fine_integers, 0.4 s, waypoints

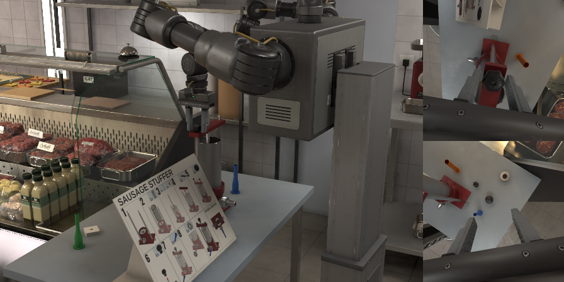R 553 -415 413, 24 29 -93, 77 -64 0, 60. L 443 -46 327, 0 0 -100, 100 7 0, 42. Base. Camera -587 1459 842, 52 -80 -29, -84 -54 0
55339,-41457,41297,-26561,-12461,-5196,5969,44281,-4570,32715,21433,22935,65,4175,0,0,0

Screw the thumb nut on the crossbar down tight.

55356,-41456,41270,-26564,-12464,-5190,5969,44283,-4536,32772,16562,26651,20,175,1,0,2
